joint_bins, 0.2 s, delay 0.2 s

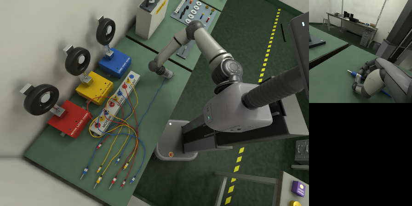R joints 90 69 40 99 98 86 62, 226 -383 -3, -23 -47 -85, -90 43 0, 1, tips 15 28 89, 17 46 91, 5 36 60, -9 34 54. Torso joints 815. Base. Camera 474 205 891, -15 -36 -92, -99 -2 17

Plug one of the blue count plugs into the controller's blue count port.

135 134 128 134 126 135 130 0 128 126 129 127 130 130 128 128 127 128 128 127 128 128 128 128
